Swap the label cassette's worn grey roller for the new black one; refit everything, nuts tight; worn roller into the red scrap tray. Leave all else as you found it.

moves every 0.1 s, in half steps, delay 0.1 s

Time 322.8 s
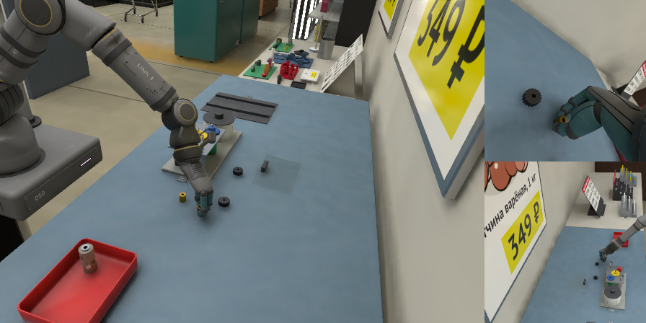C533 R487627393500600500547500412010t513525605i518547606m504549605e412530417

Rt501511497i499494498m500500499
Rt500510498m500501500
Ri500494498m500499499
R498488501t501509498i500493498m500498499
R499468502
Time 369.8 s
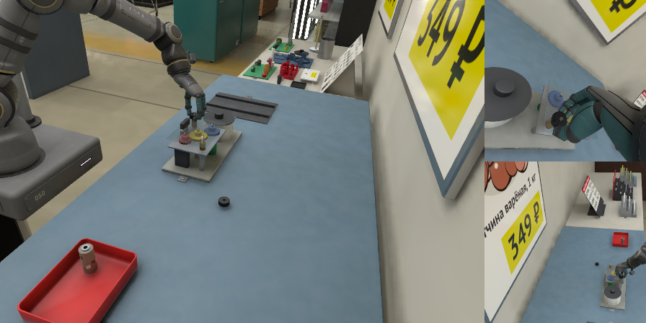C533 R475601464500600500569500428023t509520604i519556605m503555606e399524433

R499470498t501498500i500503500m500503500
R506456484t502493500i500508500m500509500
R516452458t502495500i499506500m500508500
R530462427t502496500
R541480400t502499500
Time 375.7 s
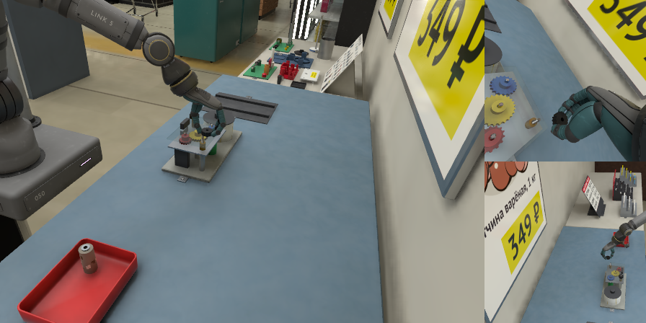C533 R486593429500600500600500507021t513521604i518555605m503554605e388517413

R492518517501484502500
hold
hold
R499500498502500499500
hold
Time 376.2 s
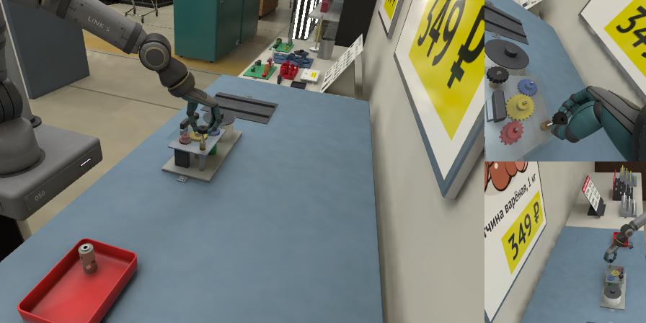C533 R484596434500600500597500523021t513521604i518555605m503554605e388517411

hold
hold
R500500500498500501500
R500502500496500499500
hold
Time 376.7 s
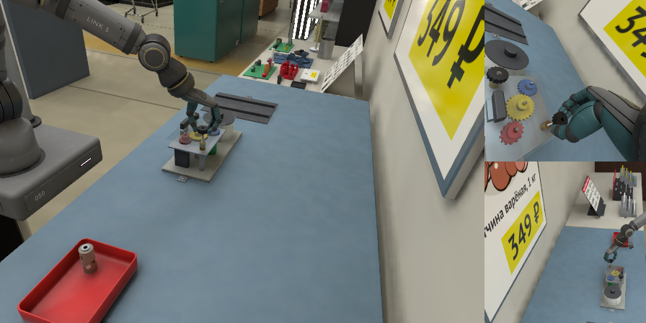C533 R484596433500600500597500523021t513521604i518555605m503554605e388517411

R499502498
R499504498
R499508498
R500510500
R500512500
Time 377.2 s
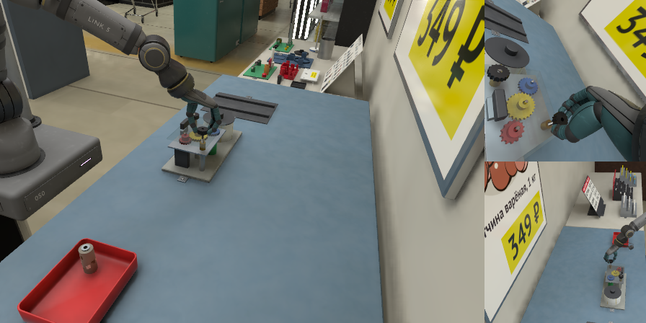C533 R483597434501600498597500523021t513521604i518555605m503554605e388517412

hold
hold
hold
hold
R499506498
R499512498t500510498i499493499m500495499
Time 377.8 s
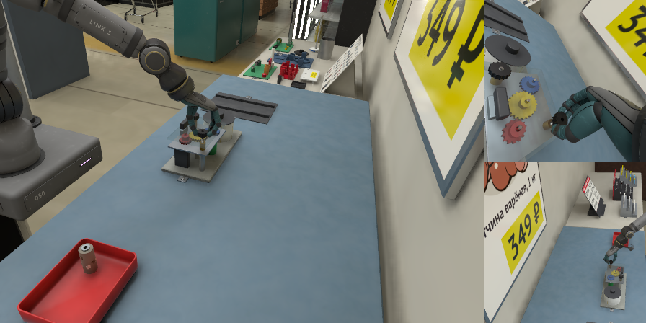C533 R483598434501600498597500523021t513521604i518555605m503554605e389518412

R499514498t500503500i500498500m500498500
R503510497t500499500i500501500m500501500
R512504499502500501500t500499500
R521500502t500498499i500502499m500502499
R524498510t500499500i500503500m500503500
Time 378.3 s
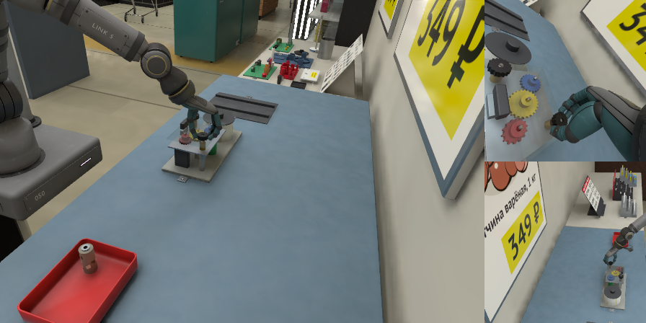C533 R484600434500600499597500523025t513518605i518556605m503555606e390518411

R519498517502500499500t500498500i500507500m500508500
R518500522t501500500i500507500m500508500
R522500521
R528500513t501506499
R529500500
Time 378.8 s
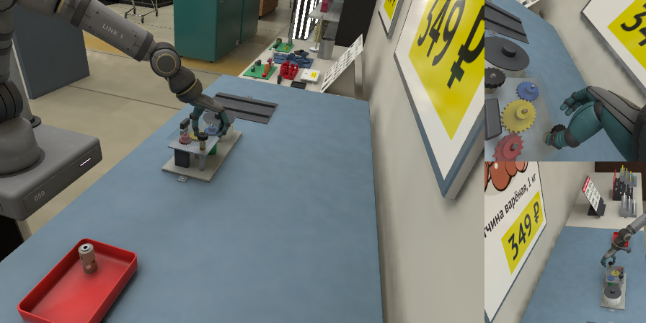C533 R488600437500600500597500523045t514506605i518564605m503564605e394520411

R528500488t498510499i499501500
R525500479t496511500
R516500469t493511500
R509500464t490510500
R496500462
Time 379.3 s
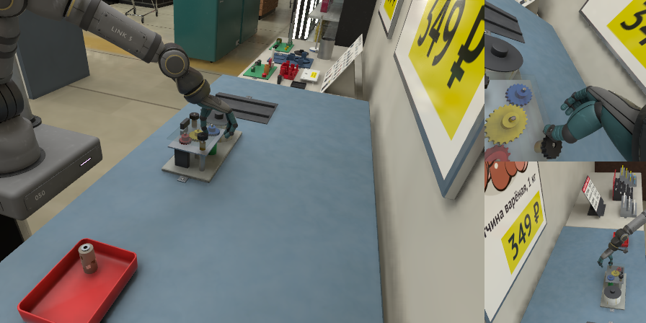C533 R492600436500600500597500522035t523517604i517565605m503565605e398522410

R483502469t486498500
R472502483t488493500
R469502494t492489501
R471502508t497487501
R478500517t501488501
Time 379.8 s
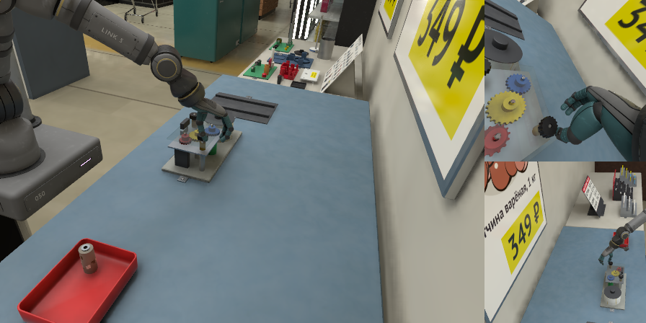C533 R490600432500600500597500523030t506522603i517565605m503565605e395520409

R488500524t505490501
R497498528t507494501
R509498525t508498501
R518498520t508502501
R526500512t507505500
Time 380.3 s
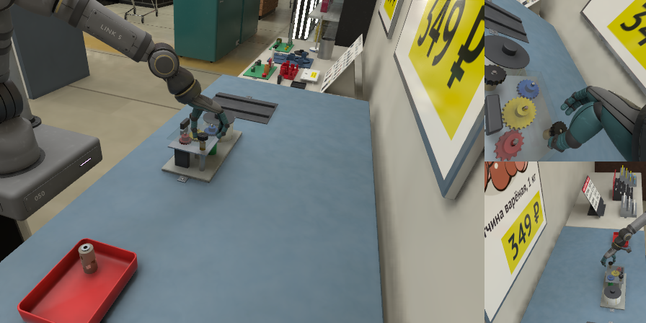C533 R487601437500600500597500523048t509504604i517565605m503565605e394519411

R529500500t506508500
R528500490t503511500e523514485
R525500479t499512500
R517500470t495513500
R507500465t493512499
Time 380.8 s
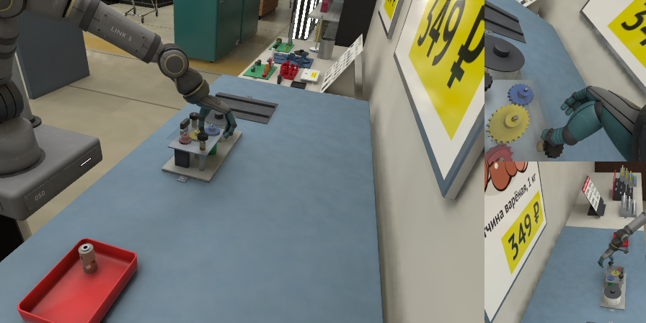C533 R491601437500600500597500523045t522507604i517565605m503565605e398522410

R496500464t488510499
R487502466t485505500
R477500475t484496501
R470502490t487490501
R470502504t491485502
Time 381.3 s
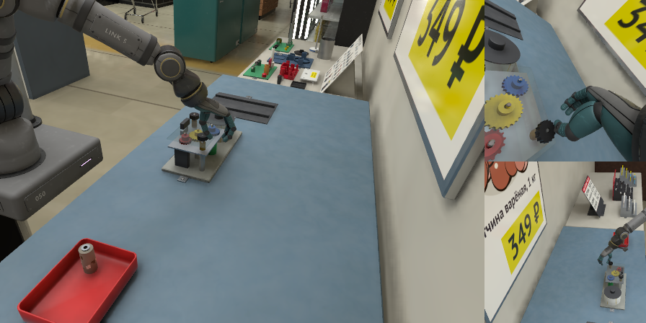C533 R491600432501600500597499522024t511528602i517565605m503565605e396521408

R473502516t496483502
R484502525t501484502
R495502528t506487501
R507500527t509492501
R517500522t511498501
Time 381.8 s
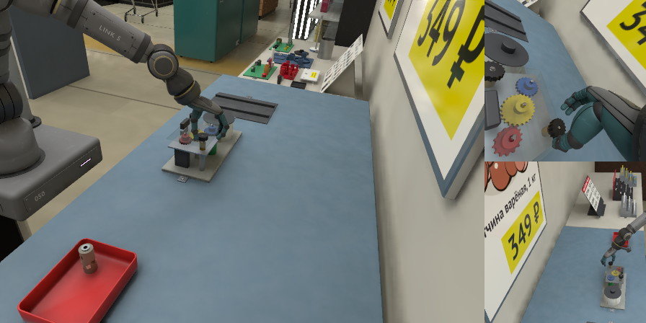C533 R487601435500600500597500523046t503506603i517565605m503565605e393520409

R524500512t510503501
R528500503t509507501
R528500490t505510501
R526500480t501513501
R517500472t497514500
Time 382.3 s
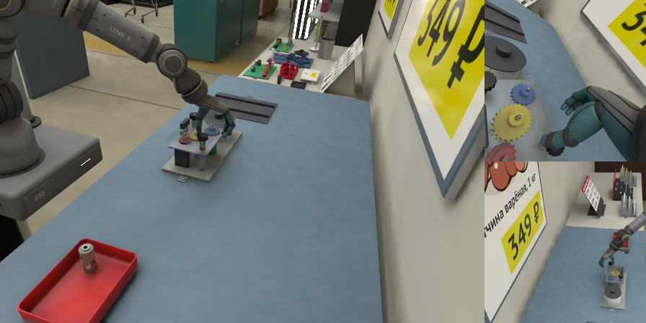C533 R491601438500600500597500523050t520502604i517565605m503565605e397521410

R507500465t494513500
R496500464t489513499
R489502466t486511499
R482502472t481506499
R476502480t478499500
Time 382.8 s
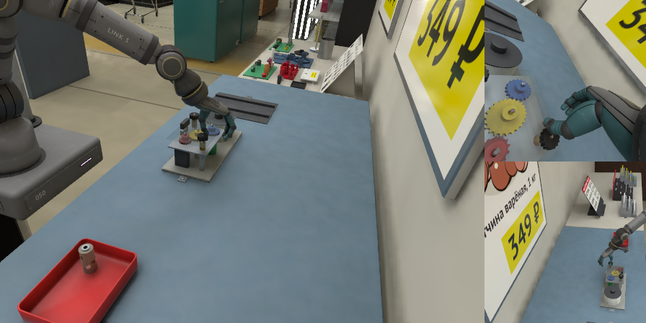C533 R491601434500600500598500522029t530523602i517565605m503565605e397521408

R473500491t477490502
R471502506t481482503
R466502513t484474504
R463502516t492469504
R469504508t499470503
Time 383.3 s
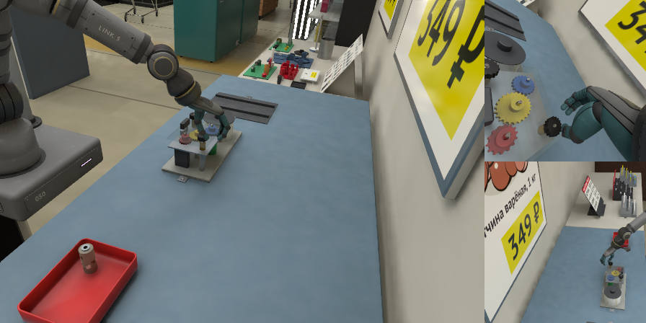C533 R487601433501600500597499522026t498526600i517565605m503565605e393520409

R484500496t506479501
R494498487t512500502
R499498490t512509502
Rt510512502
hold
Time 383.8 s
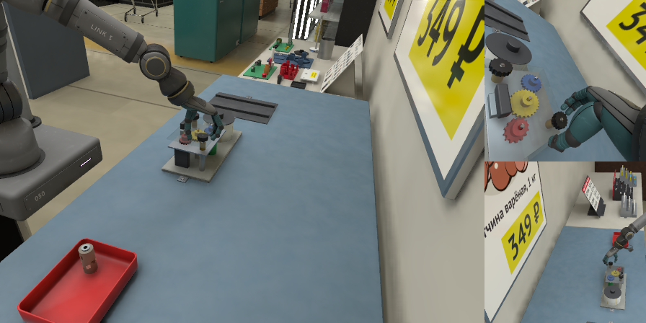C533 R483601434500600500597500523043t510509604i517565605m503565605e390518410

Rt502504500
hold
R506500500
R519500501
R522500506
R518502514
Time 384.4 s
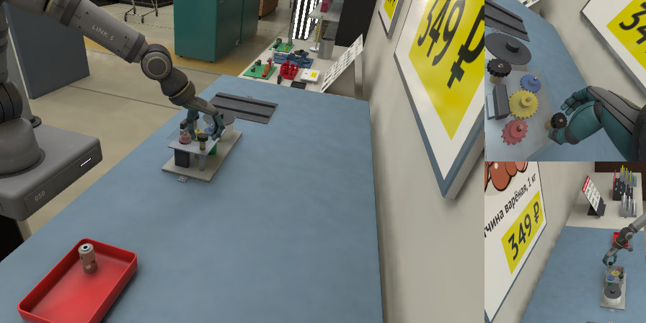C533 R485601434500600500597500523038t513514605i517565605m503565605e391519410

R516500520
R518500522
R525500516t502508500
R529502507t501510500
R529500494t499512499
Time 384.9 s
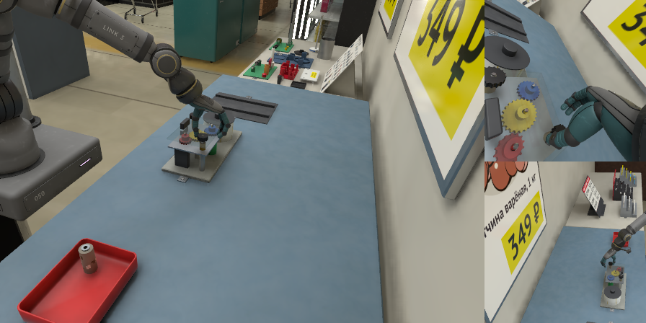C533 R488601437500600500597500523046t513507605i517565605m503565605e395520410

R526500482t497513499
R522500473t494512498
R511500466t491509499
R499500465t489503499
R486502471t491498500
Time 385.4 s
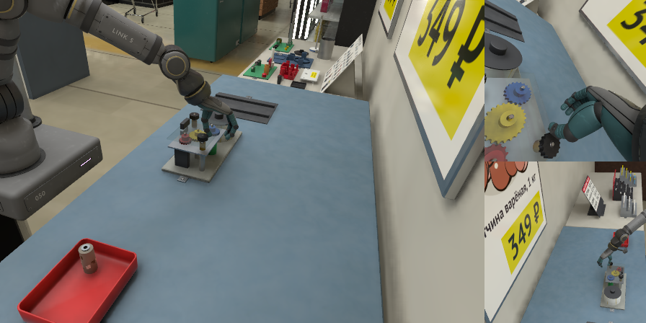C533 R493601436500600500597500523031t519521604i517565605m503565605e398522409

R478502481t494494501
R473502491t497491501
R471502502t500490501
R474500511t502490501
R481500522t505490501
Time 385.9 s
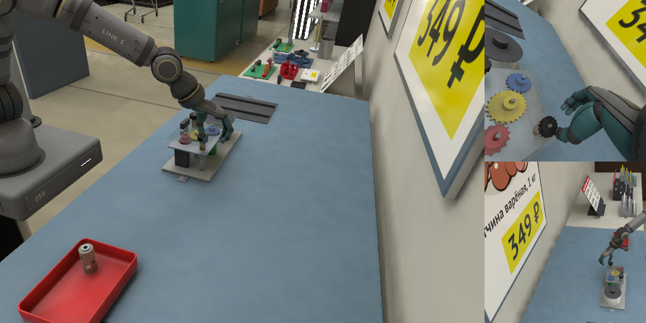C533 R489601432500600500597500523032t506520603i517565605m503565605e395521408

R491498529t507492501
R502498531t509496501
R513498525t510500501
R517492518t509505501
R513478509500498500500t507508501
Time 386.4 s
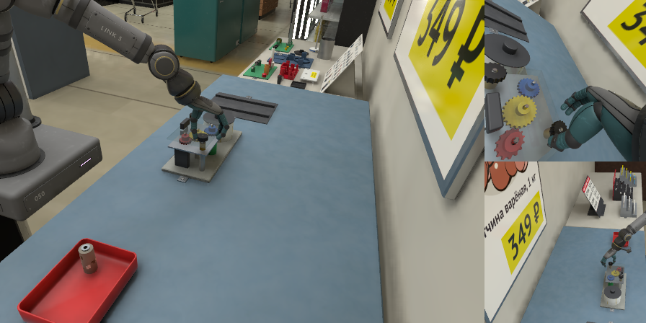C533 R487601436500600500597500523046t509506604i517565605m503565605e394520410

R504474501500482500500t504510500
R498478494500454500500t500510500
R493490491501426502500t498506500e521528411
R493492489502404499500t495503500
R491492488502392499500t496499500
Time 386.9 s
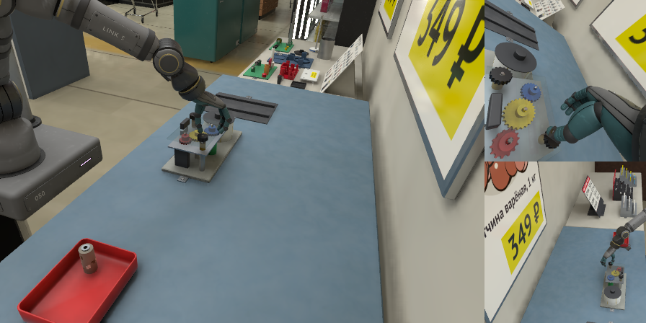C533 R488598437499600499590501543037t517515605i517565605m503565605e396522404

R488492487504388499500
R488496487502386499500
R488500487502386499500
R488500487502388499500
R489502489502394499500
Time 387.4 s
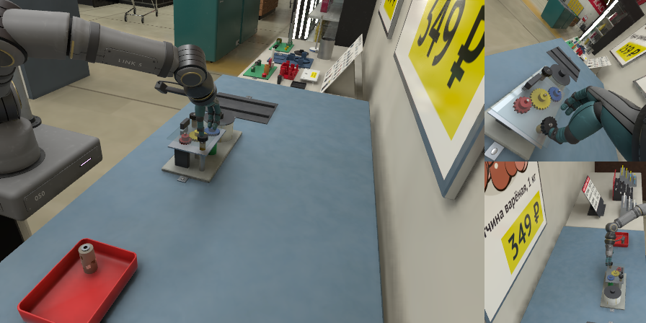C533 R486597435500600499531501595037t513515605i517565605m503565605e407537385

R489502489500408500500
R490502492501428502500
R492500494499452502500
hold
hold
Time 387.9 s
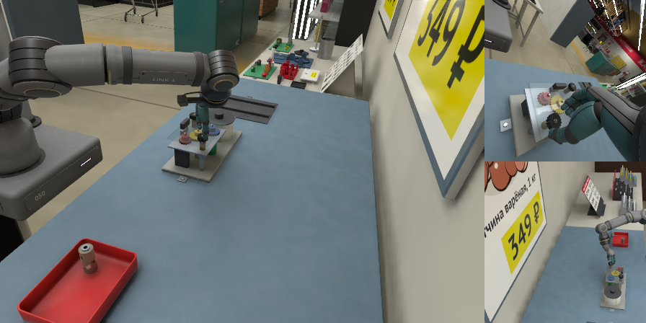C533 R484598433500600500470500595038t513515605i517565605m503565605e419550388

R498498499500498500500
hold
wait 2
R500506500
R500514500
R500518500
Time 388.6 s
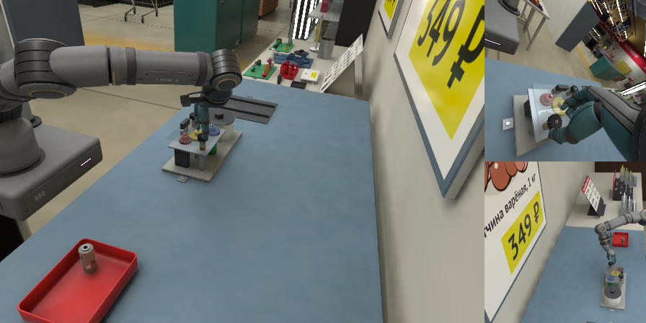C533 R483597433500600500466500594038t513515605i517565605m503565605e420550389

R501518498t499503500i500498501m500497500
R499512498t499506500i500496501m500495500
R499508498i500495500m500495500
Rt500505500i500494500m500495500
Rt500505500i500493500m500495500
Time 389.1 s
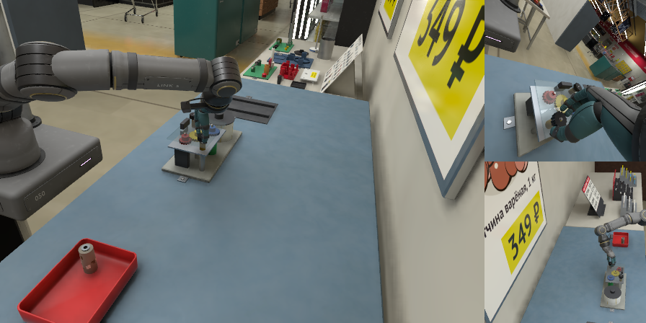C533 R483601433500600500466500594030t512519605i517561606m503561605e420551388

Rt500500499m500495500
Ri500493500m500494500
Rt500502499i500497499m500499499
R499500498500504500500t501511498i500493498m501498499
R501500498500526500500t502519495i500490496m501497498
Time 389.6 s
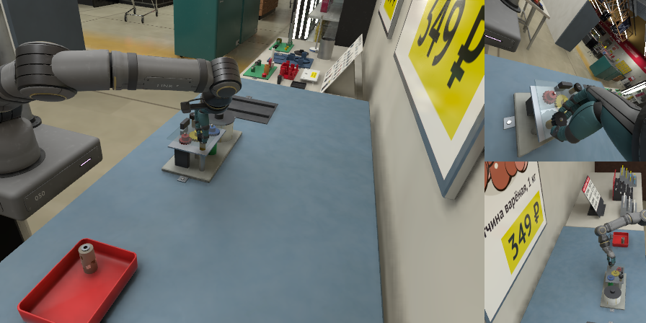C533 R483601433500600500466500594024t512519604i517556606m503555606e420551388

R501498498500556500500t502523493i500486495m501494498
R500498500500594500500i499486495
R500498500500622500500t502519495i499487496
R500498500500638500500t502515496i498490497m500496498
R502500499500646500500t503516496
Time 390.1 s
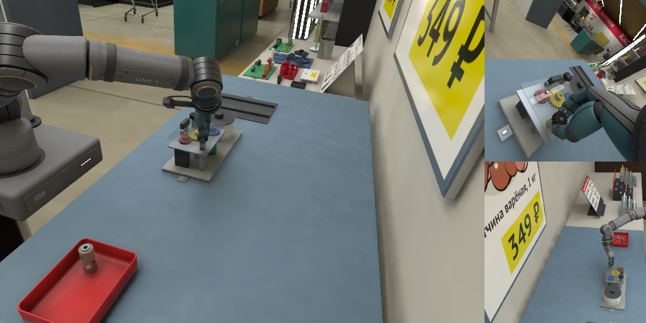C533 R483601433500600500501500600021t512522604i519555605m504555605e410542383

R501502498499648498500t504518495i499489497m500495498
R501504498499646498500t504521494i499487496
R501502496499630498500t504521493m500494498
R501498496501614498500i499486495
R501498496501602498500
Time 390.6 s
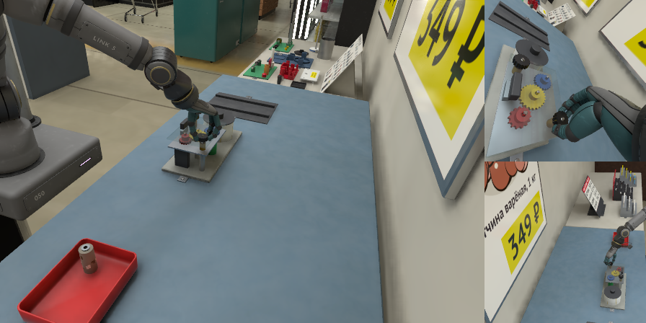C533 R483602433498600499592502540020t512522604i518555605m503555605e393520404

R499498498501600498500
R501498498499602498500
R501498496498608499500
R503498495496620499500
R503498495496634499500e568534537
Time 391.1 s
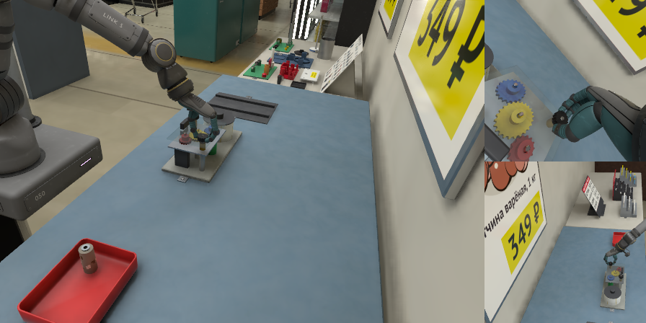C533 R483601433499600502594502467020t512523604i519556605m503556605e391518419

R501498496496644499500t504516495i498487496m500494498
R501498496498644499500t505514497i498489497m500496499
R499498496498626499500t506517496i498489497
R497498497498600501500t507520494i499488496m500495498
R495500497498566501500t508522493i499487496
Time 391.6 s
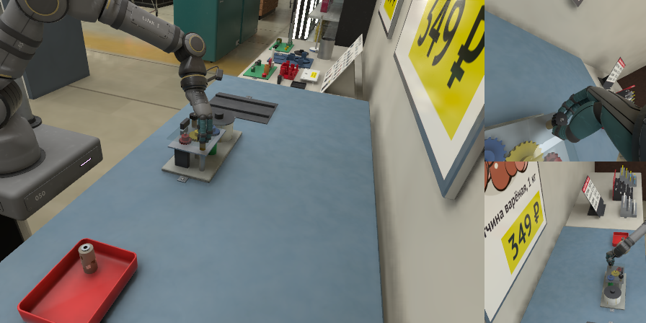C533 R484601433500600501524501403021t510521604i518554605m503555605e407528427

R495500497498538501500
R497498497500518500500
Rt509521493
hold
hold
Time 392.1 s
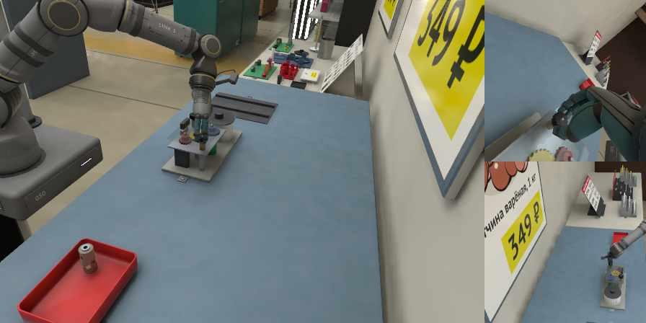C533 R484601433501600500493500400020t510522604i519554605m503555605e412533430

R498498499501496502500t507515496i498491497m500496499
R498498499501492502500t502504499i499497499m500499499
R498498499500492500500t500499500i500501500m500501500
R498496499500494500500
R498480499t501500500i500501500m500501500
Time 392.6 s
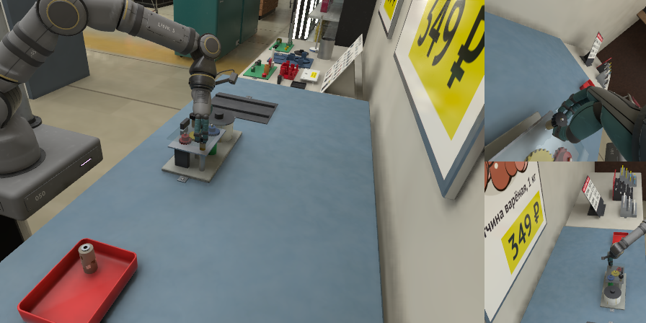C533 R484601433500600500496500400022t509520604i519555606m503555605e412533430

R496460499t501500500i500501500m500502500
R489442497500494500500t501496500i500506500m500506500
R476434494500488500500t502491500i499512500m500511501
R452436490500478500500t502486500i499516500m500515501
R432440488500468500500t502483500i499517499m501518500
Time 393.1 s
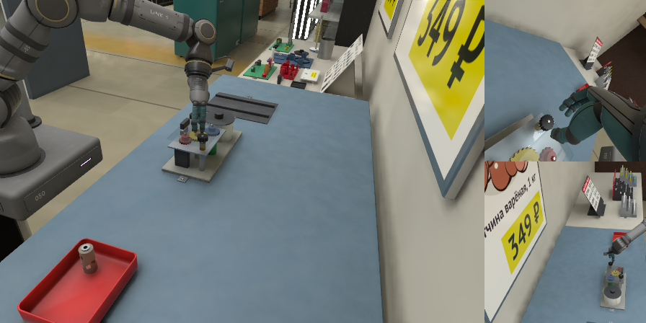C533 R481592433500600500501500400036t511515604i519564606m503563605e408529429

R420446487500460500500t501486500i499514500m501515500
R418452487501460502500t501491500
R430462488501466502500
R449472489501476502500
R471484491500486500500
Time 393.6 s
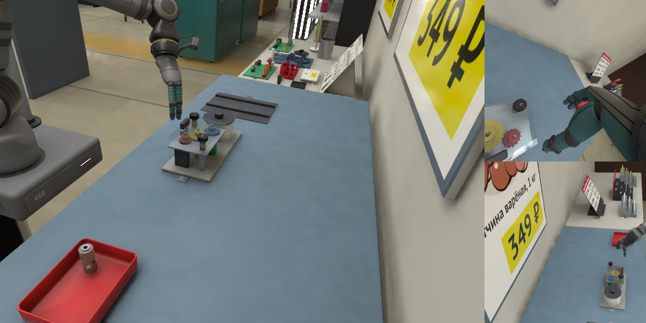C533 R465581431500600500527500404070t512498605i518581606m504581606e388517423

R486492495
hold
hold
hold
hold
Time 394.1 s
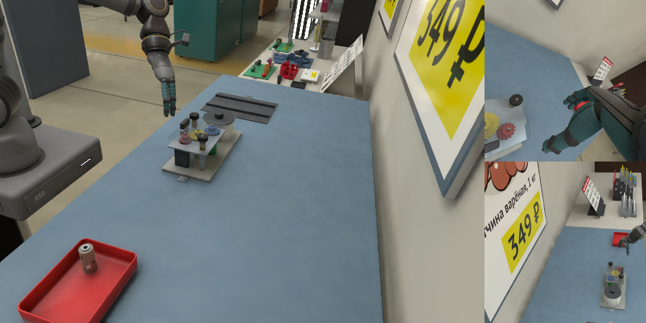C533 R463580430500600500531500405070t513498605i518581606m504581606e382516422

hold
hold
hold
hold
hold
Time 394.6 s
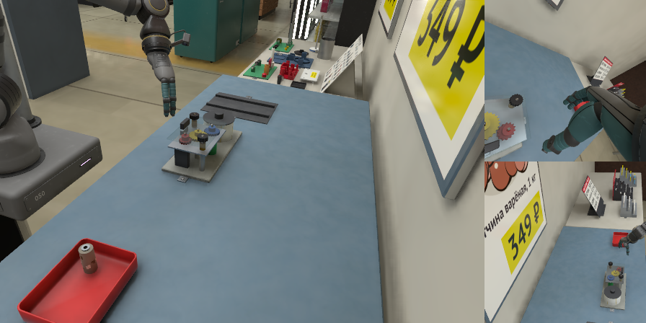C533 R463580430500600500531500405070t513498605i518581606m504581606e382516422

done
